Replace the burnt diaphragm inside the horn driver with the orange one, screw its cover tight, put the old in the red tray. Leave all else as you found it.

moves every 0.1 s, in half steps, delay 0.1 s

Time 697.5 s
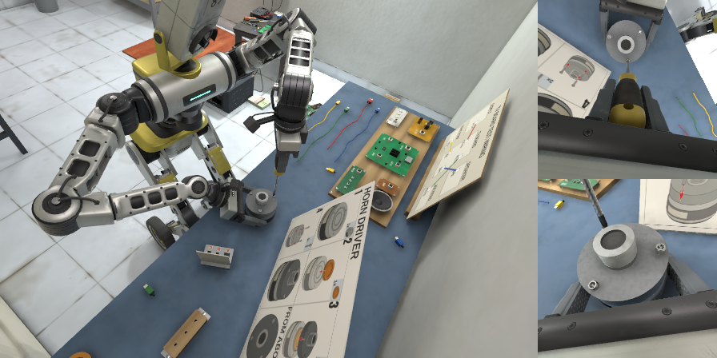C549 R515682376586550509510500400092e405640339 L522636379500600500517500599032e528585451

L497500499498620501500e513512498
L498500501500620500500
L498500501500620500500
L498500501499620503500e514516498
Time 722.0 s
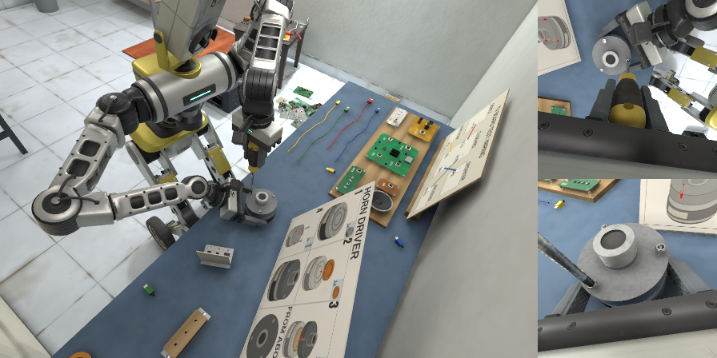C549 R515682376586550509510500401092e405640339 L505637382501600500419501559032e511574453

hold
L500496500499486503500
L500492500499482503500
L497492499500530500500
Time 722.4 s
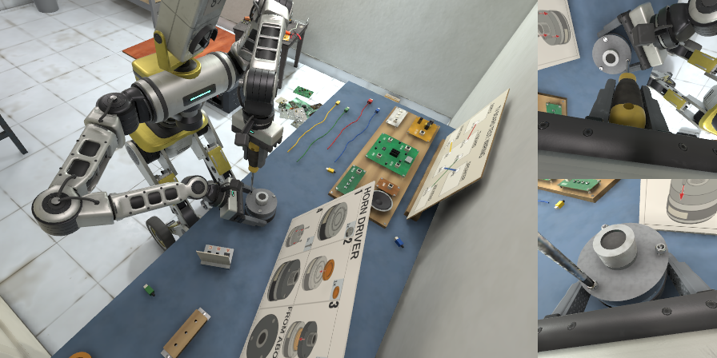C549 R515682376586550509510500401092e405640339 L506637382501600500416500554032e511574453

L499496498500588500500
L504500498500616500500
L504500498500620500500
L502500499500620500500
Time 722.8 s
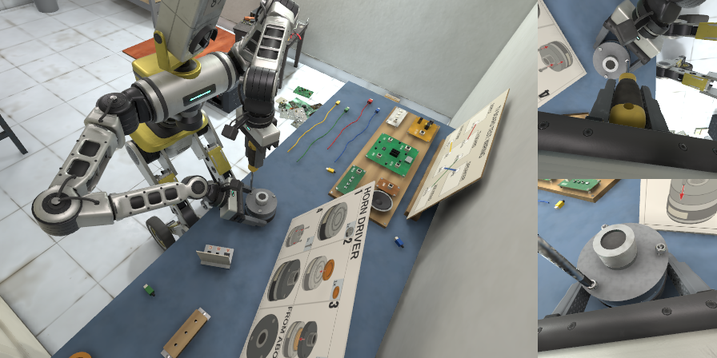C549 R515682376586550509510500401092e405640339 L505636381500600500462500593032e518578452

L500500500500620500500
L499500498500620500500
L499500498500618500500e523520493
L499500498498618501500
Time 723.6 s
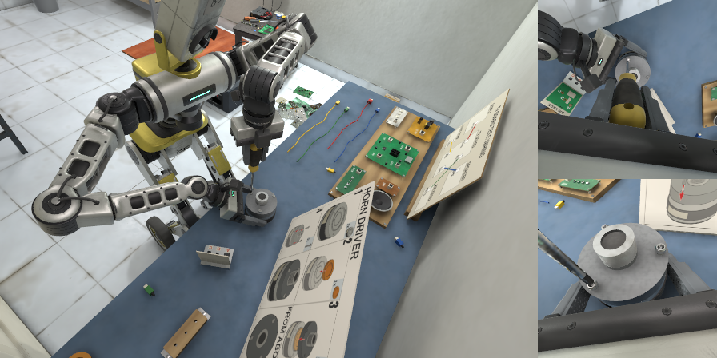C549 R515682376586550509510500401092e405640339 L505636381500600500599500517032e529588449

L498500501500620500500
L500500500500622500500
L500500500500620500500
L500500500500620500500e511518495
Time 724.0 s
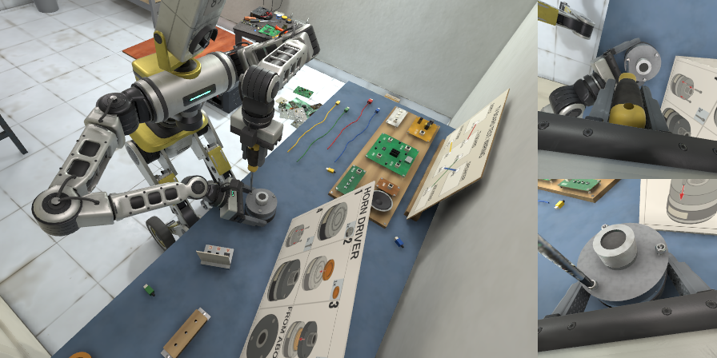C549 R515682376586550509510500401092e405640339 L505636381500600500574500433032e533593447

L500500500500620500500
L501500502500620500500
L501500502500620500500
L501500502500620500500
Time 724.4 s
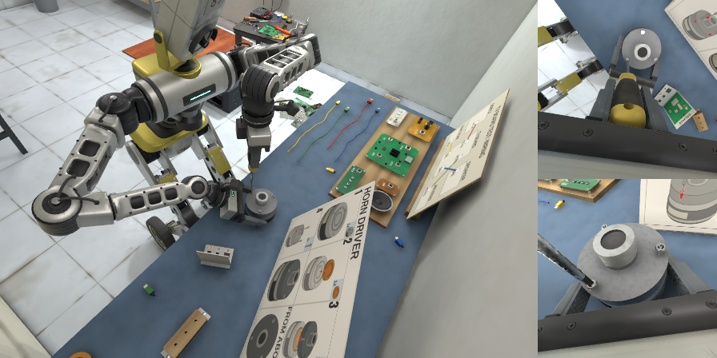C549 R515682376586550509510500401092e405640339 L505636381500600500506500400032e534596445

L500502500500616500500
L500506500500586500500e505512497
L500508500500544500500
L500508500500476500500
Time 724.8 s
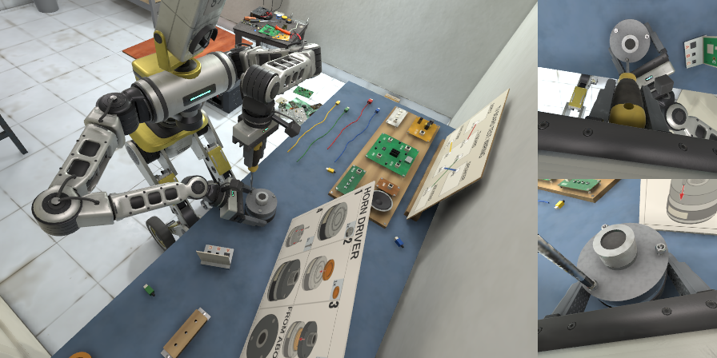C549 R515682376586550509510500401092e405640339 L505636381500600500433500426032e536600444

L500508500502414499500
L499508498502384499500
L499508498503378501500
L500508500501376502500e491478509
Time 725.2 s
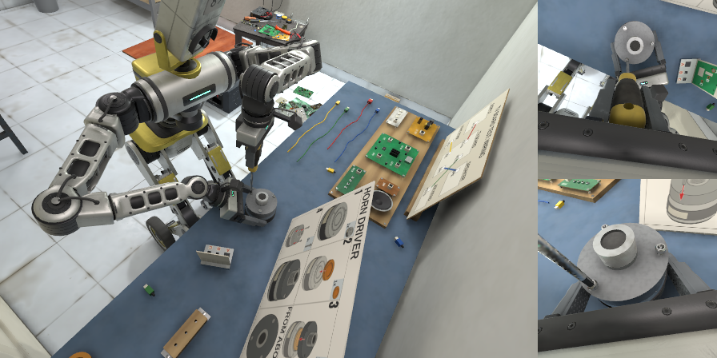C549 R515682376586550509510500401092e405640339 L505636381501600499483500401032e535597445

L500508500501376502500e490476511
L499508498501378502500e489478510
L499508498501378502500
L499508498501376502500
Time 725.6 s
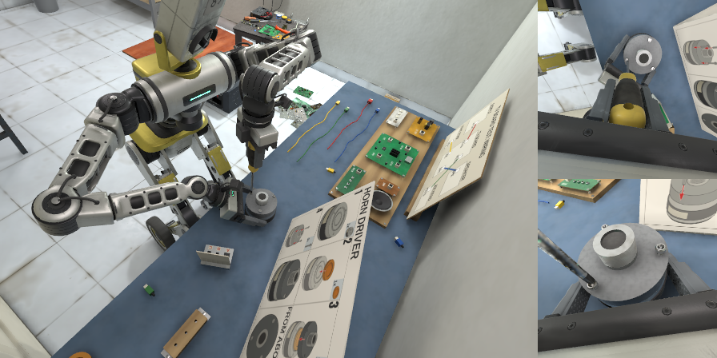C549 R515682376586550509510500401092e405640339 L505636381501600499567499425032e532592447

L499508498501376502500
L499508498501376502500
L499508498501378502500e483476510
L499508498499378503500e481474511
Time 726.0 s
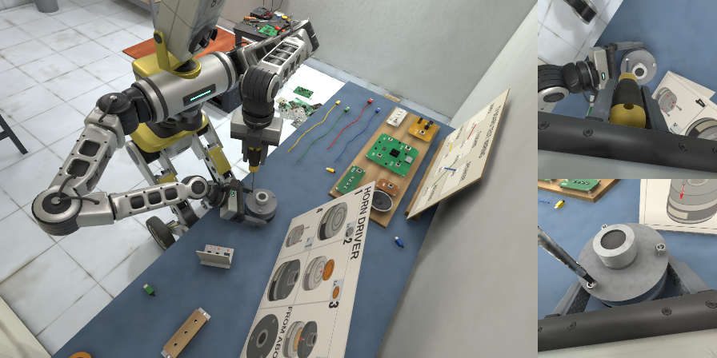C549 R515682376586550509510500401092e405640339 L505636381501600500600499495032e530589448

L499508498499376503500e480476509
L500502500500376500500e478476510
L500502500500378500500
L500502500500380500500
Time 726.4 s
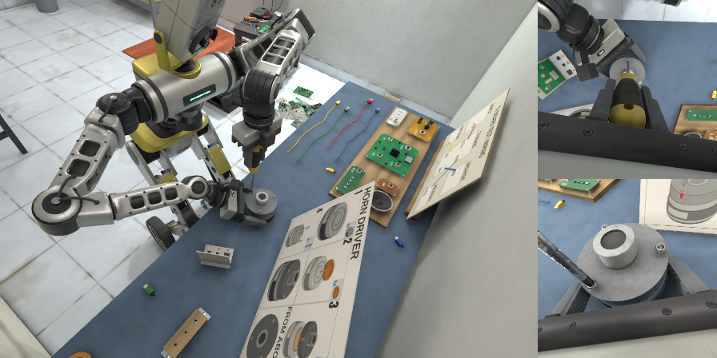C549 R515682376586550509510500401092e405640339 L505637381501600500565500576032e525584450

L500502500501380502500e469476508
L498502501501380502500
L498502501500380500500
L498502501500380500500
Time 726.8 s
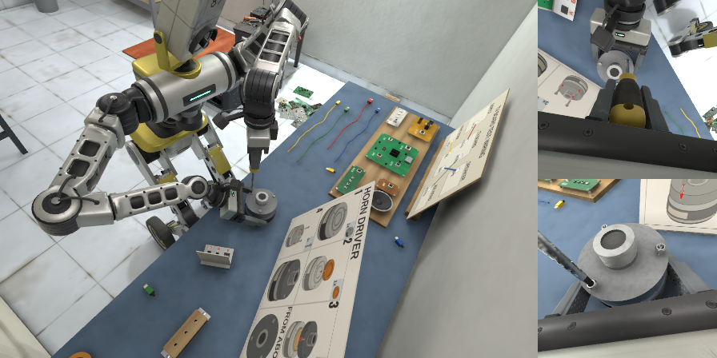C549 R515682376586550509510500401092e405640339 L506637381501600500471500596032e517577452

L500502500499388503500
L500502500501430502500
L499502498501474502500
hold
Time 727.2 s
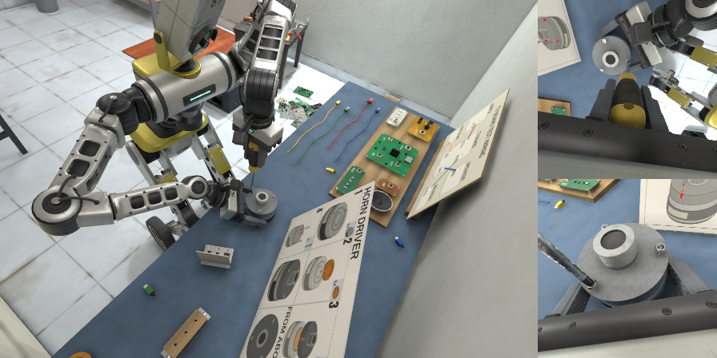C549 R515682376586550509510500401092e405640339 L506637381501600500419500559032e512575453

hold
L498498501498486501500
L498494501498482501500
L500492500501530502500
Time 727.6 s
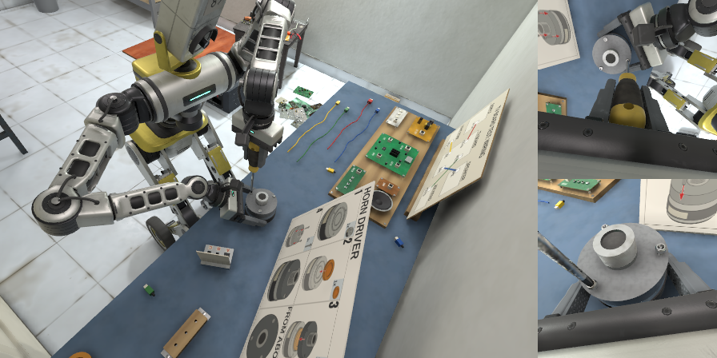C549 R515682376586550509510500401092e405640339 L505637382501600500415501552032e511574453

L501494497501588502500
L504500498500616500500e534516497
L502500499500620500500
L499500498500620500500
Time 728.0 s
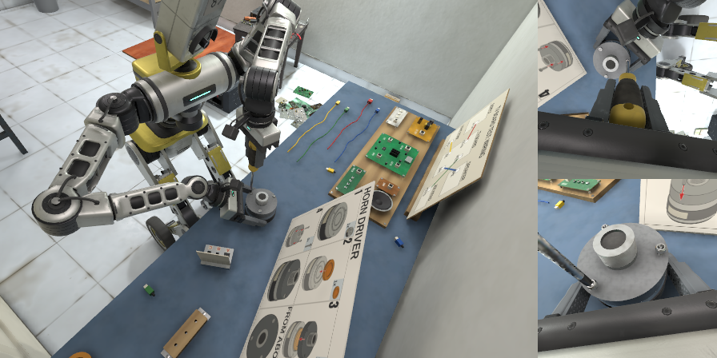C549 R515682376586550509510500401092e405640339 L505636381500600500462500593032e518578452

L501500497500620500500
L502500499498620501500
L500498500498620501500
L499498498500620500500e519520493
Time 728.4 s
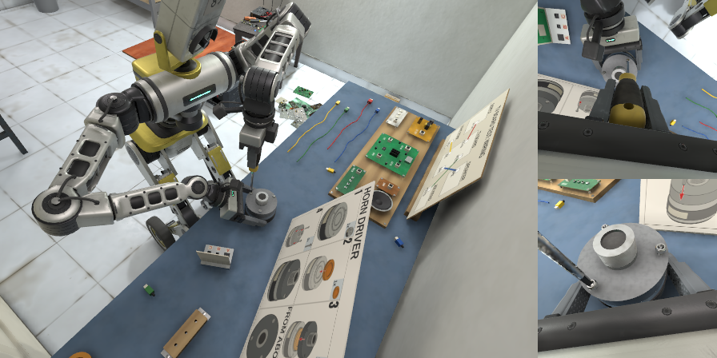C549 R515682376586550509510500401092e405640339 L505636381500600500539500592032e524582451

L499500498499620498500
L500502500499620498500
L500500500500620500500
L498500501500620500500
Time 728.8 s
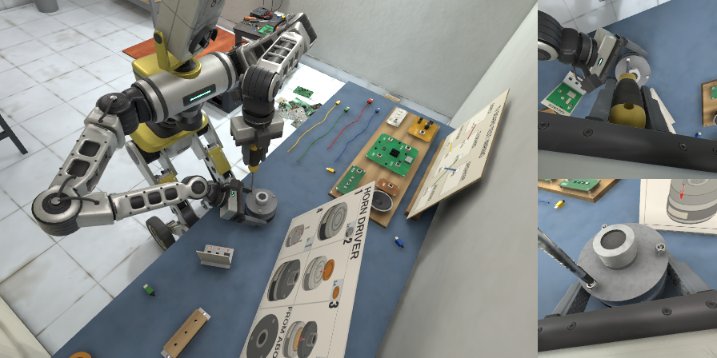C549 R515682376586550509510500401092e405640339 L505636381501600500599499517032e529588449

L498500501500620500500
L500500500500620500500e512520492
L500500500500620500500
L498500501500620500500
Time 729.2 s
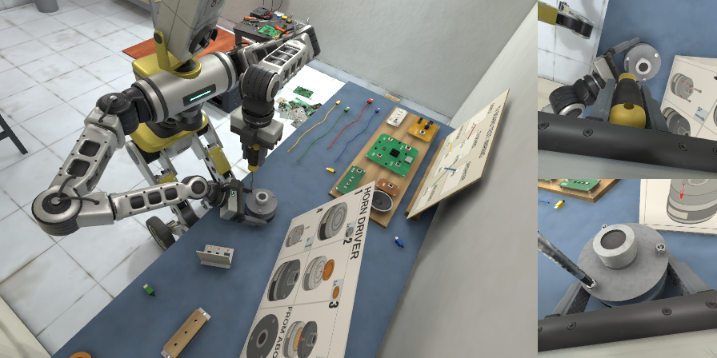C549 R515682376586550509510500401092e405640339 L505636381500600500575499433032e533593447

L501500502500620500500
L501500502500620500500
L500500500500620500500e506516493
L500500500502620499500
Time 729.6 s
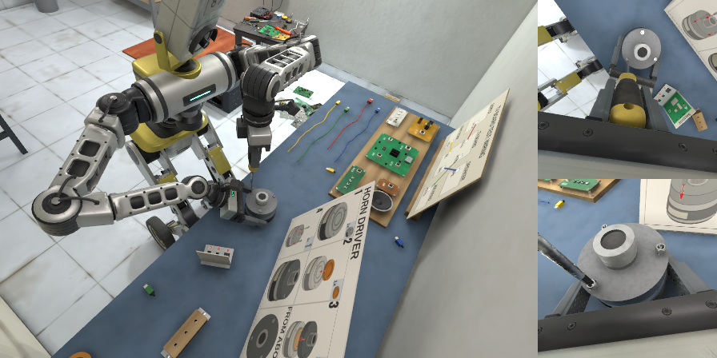C549 R515682376586550509510500401092e405640339 L505636381500600499495499400032e535598445

L500502500500616500500
L501506502500586500500
L501508502500544500500e502494504
L500508500502476499500e494476512
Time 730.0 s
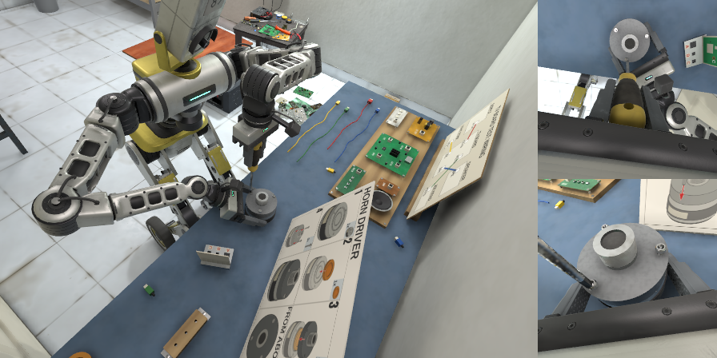C549 R515682376586550509510500401092e405640339 L505636382500600500430500428032e536600444

L499508498502414499500e490474511
L499508498502384499500e489478510
L500508500502378499500e490482507
L500508500501376502500e490480507
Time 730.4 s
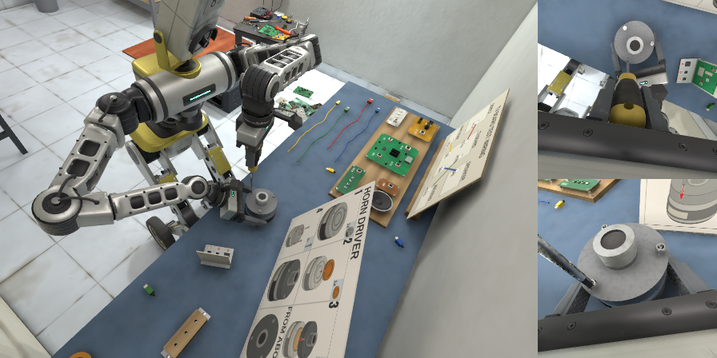C549 R515682376586550509510500401092e405640339 L505636381500600499483499401032e534594447

L500508500501376502500e488478508
L499508498503378501500e484478508
L499508498503378501500
L499508498501376502500
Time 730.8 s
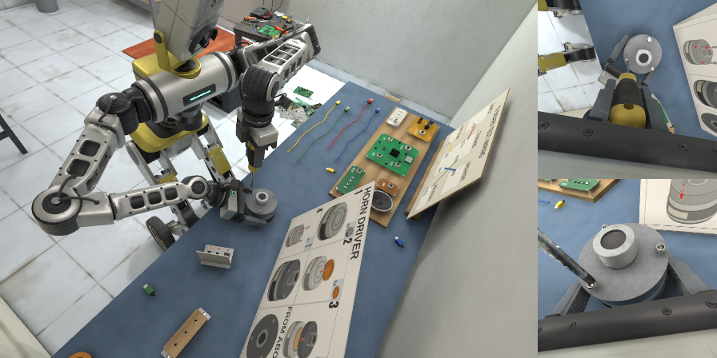C549 R515682376586550509510500401092e405640339 L505636381501600499567499425032e530589448

L500508500501376502500
L499508498501378502500
L499508498501378502500
L497508499501376502500
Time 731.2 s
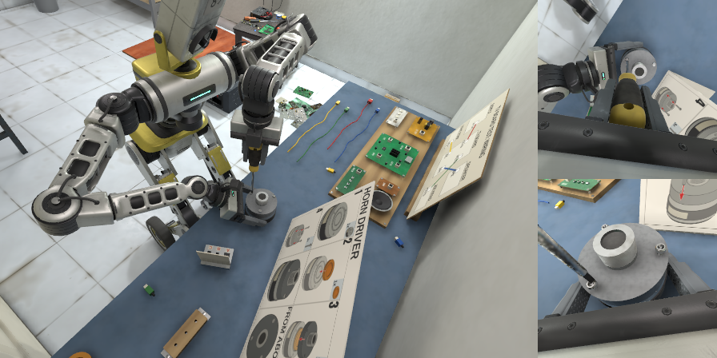C549 R515682376586550509510500401092e405640339 L505636381501600500600499505032e527585450

L498508501499376503500
L500508500499376503500
L502502499499378503500
L500502500500380500500
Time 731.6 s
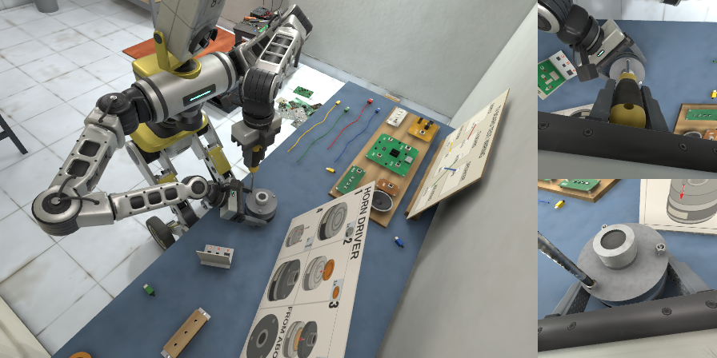C549 R515682376586550509510500401092e405640339 L505637381500600500566500575032e524582451

L498502501500380500500e463474506
L500502500500380500500
L500502500500380500500
L500502500501380502500
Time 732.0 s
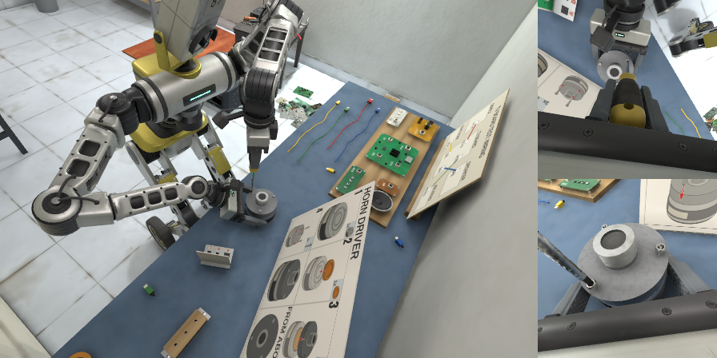C549 R515682376586550509510500401092e405640339 L506637381501600500482500598032e517577453

L498502501501388502500
L498502501500428500500
hold
hold
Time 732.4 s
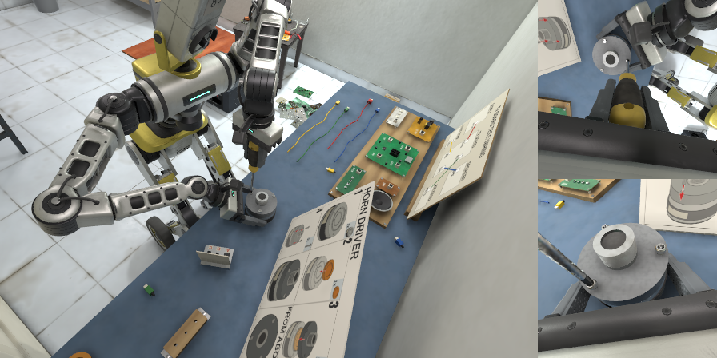C549 R515682376586550509510500401092e405640339 L505637382501600500419501558032e510573453

hold
L499498498501486502500
L499494498501480502500
L500492500501528502500
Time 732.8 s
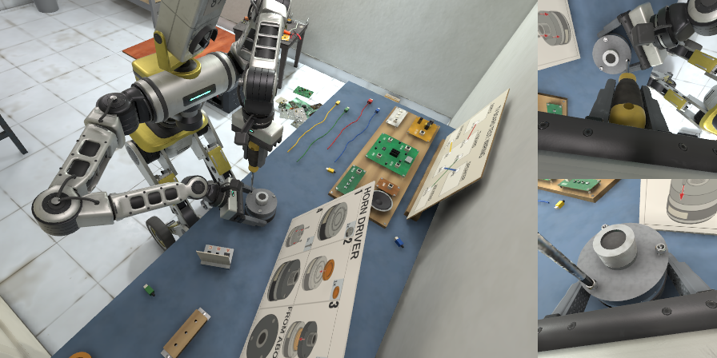C549 R515682376586550509510500401092e405640339 L505636381501600500415501553032e509573453

L500494500501588502500
L504500498498616501500
L501500497498620501500
L502500499500620500500
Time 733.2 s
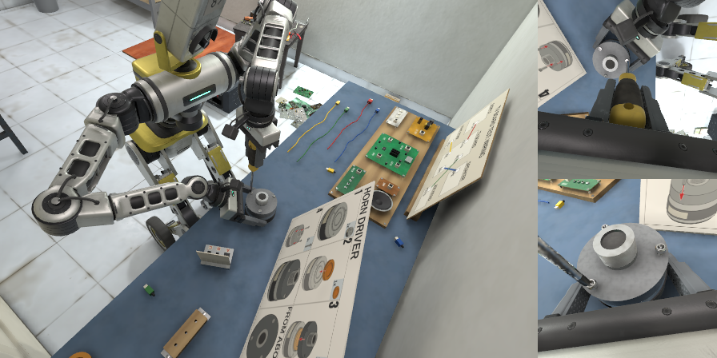C549 R515682376586550509510500401092e405640339 L505636381500600500462500593032e517577453

L501500497499620498500
L499500498499620498500
L500500500500620500500e525520493
L500500500500620500500
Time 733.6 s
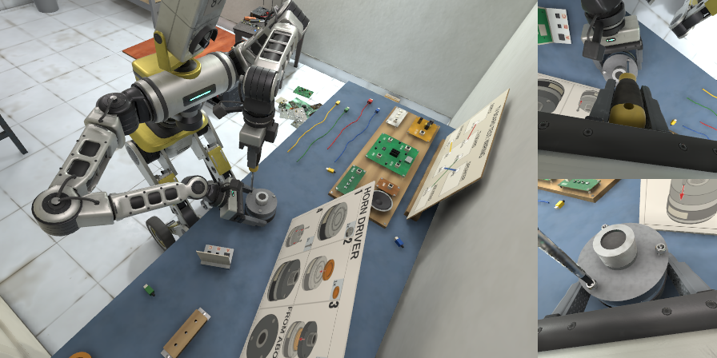C549 R515682376586550509510500401092e405640339 L505636381501600500549500587032e524582451

L499498498500620500500
L499500498500620500500
L500500500500620500500
L498500501500620500500e517520494
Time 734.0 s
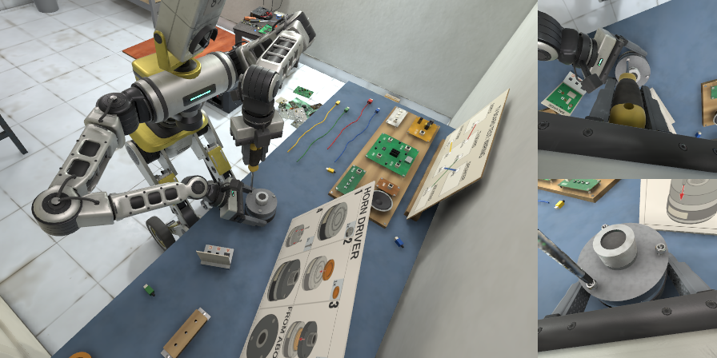C549 R515682376586550509510500401092e405640339 L505635381500600500596500527032e528586449

L498500501500620500500
L498500501500620500500
L500502500500620500500
L501500502500620500500
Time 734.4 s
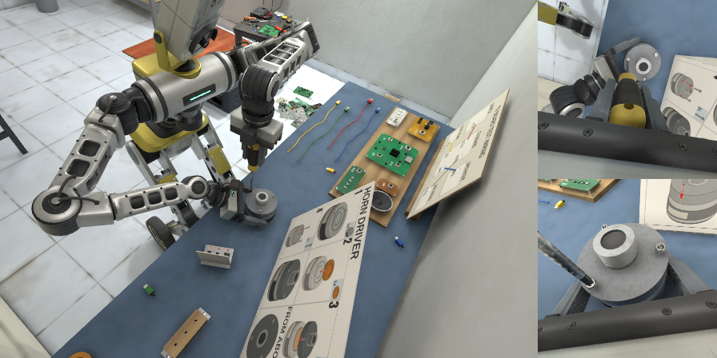C549 R515682376586550509510500401092e405640339 L505635381500600500574499433032e532592447

L501500502500620500500e510518493
L500500500500620500500
L500500500500620500500
L501500502500620500500
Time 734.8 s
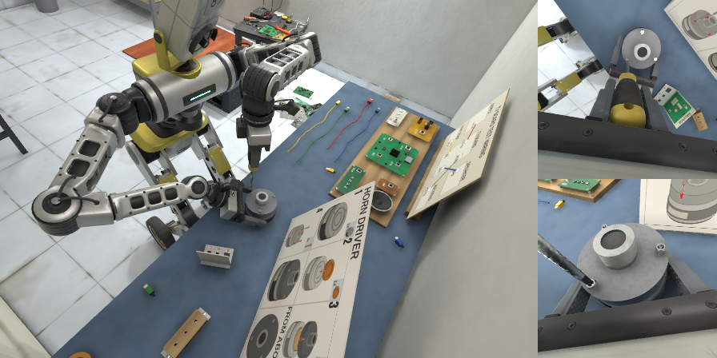C549 R515682376586550509510500401092e405640339 L505635381500600500506500400032e534596446

L501502502500614500500
L500506500500586500500
L500508500502546499500
L500508500502476499500e497492504
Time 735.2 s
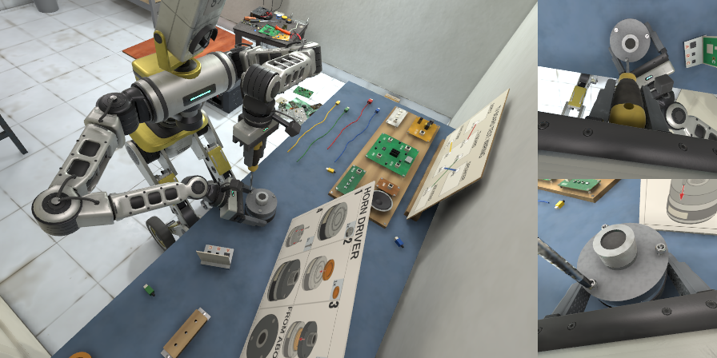C549 R515682376586550509510500401092e405640339 L505636382500600500433500426032e536600444

L500508500500412500500e495482509
L500508500500384500500e494480510
L501508497502378499500e492482506
L501508497503376501500e489480505
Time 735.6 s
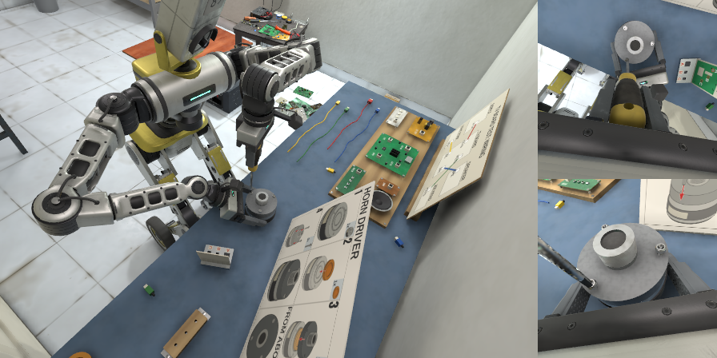C549 R515682376586550509510500401092e405640339 L505636381500600499483499401032e534596446

L499508498503376501500
L500508500501378502500
L500508500501378502500
L499508498501376502500
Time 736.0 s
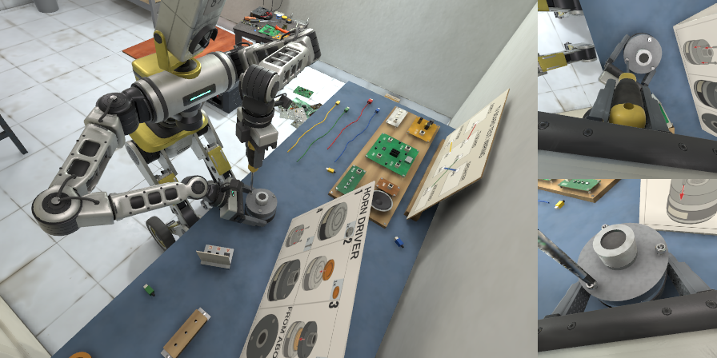C549 R515682376586550509510500401092e405640339 L505636381501600499567499425032e532592448

L499508498503376501500e481476507
L499508498501376502500e480474509
L500508500501378502500e483476510
L497508499501378502500e482478509
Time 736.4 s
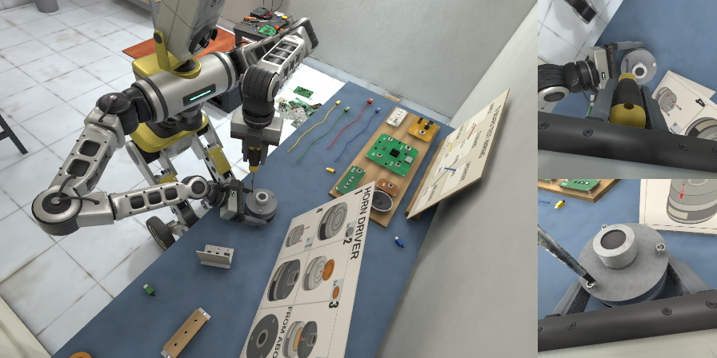C549 R515682376586550509510500401092e405640339 L505636381501600500600499506032e528586449

L497508499501376502500e479478508
L497508499499376503500e477478508
L502502499499378503500e476476509
L500502500500380500500
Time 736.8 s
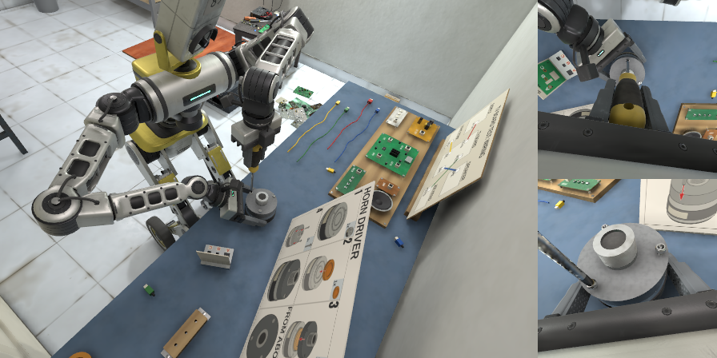C549 R515682376586550509510500401092e405640339 L505636381500600500557500582032e523581451

L500502500500380500500
L500502500500378500500
L500502500501378502500
L498502501500380500500
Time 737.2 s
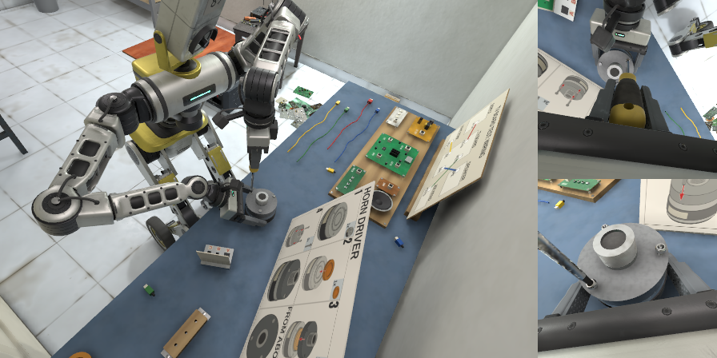C549 R515682376586550509510500401092e405640339 L506636381501600500471500596032e517577452

L498502501500388500500e461480505
L498502501501430502500
L500502500501476502500
hold
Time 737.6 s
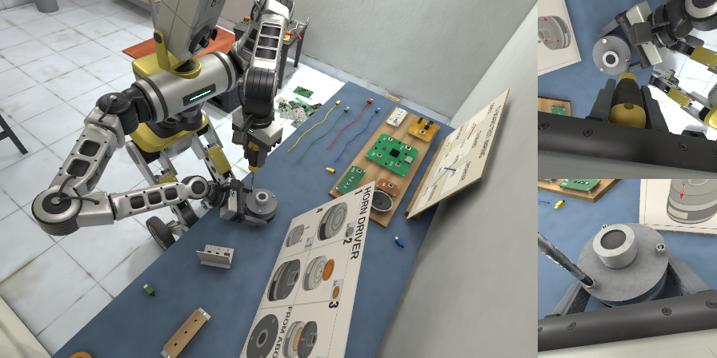C549 R515682376586550509510500401092e405640339 L505636381501600500420501560032e511574453

hold
L500498500501484502500
L500494500501480502500
L498492501500530500500
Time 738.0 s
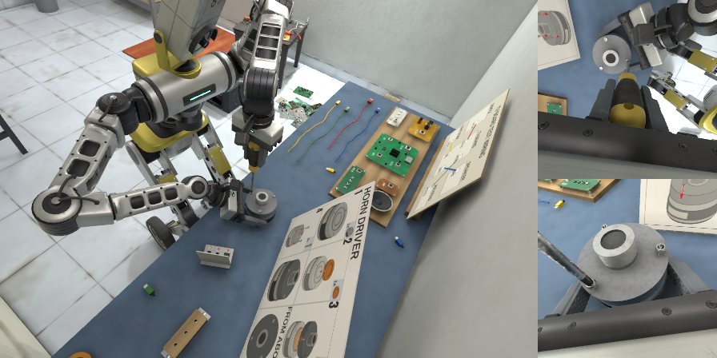C549 R515682376586550509510500401092e405640339 L506636381501600500415500552032e510574453

L500494500498588501500
L504498498498616501500
L501500497500620500500
L499500498500620500500e530520493
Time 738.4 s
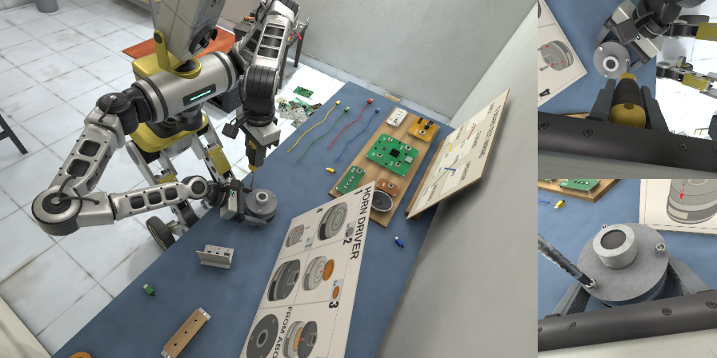C549 R515682376586550509510500401092e405640339 L506635381500600500462500593032e518577453

L501500497500620500500
L502500499500620500500
L500500500500620500500
L499500498500620500500
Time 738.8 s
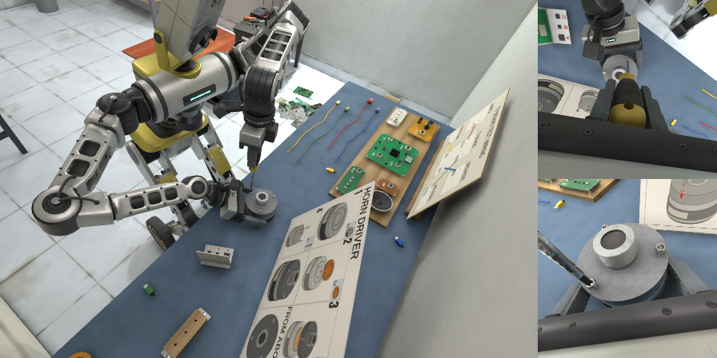C549 R515682376586550509510500401092e405640339 L505635381500600500549500587032e524582451

L499500498499620498500e521520492
L500500500498620501500
L498500501500620500500
L500502500500620500500
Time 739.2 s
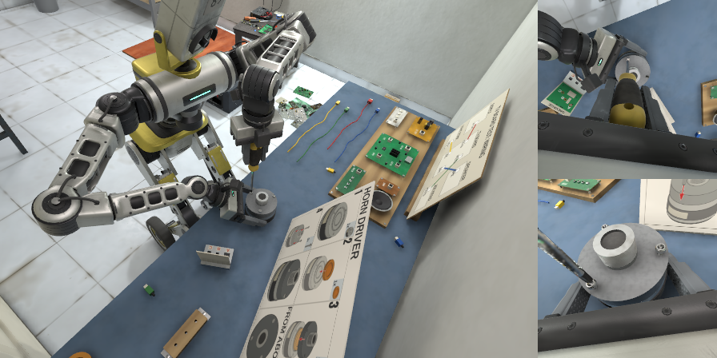C549 R515682376586550509510500401092e405640339 L505635381500600500596500527032e528586450

L499500498500620500500e514522491
L500500500500620500500
L498500501500620500500
L499500503500620500500
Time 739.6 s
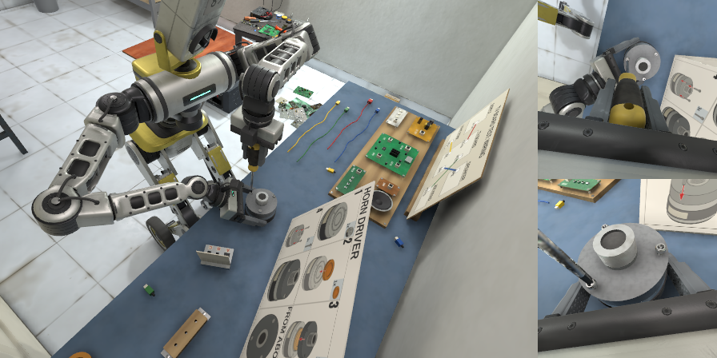C549 R515682376586550509510500401092e405640339 L505635381500600500574500433032e532593447

L501500502500620500500
L501500502500620500500e508518494
L500500500500620500500
L500500500500620500500
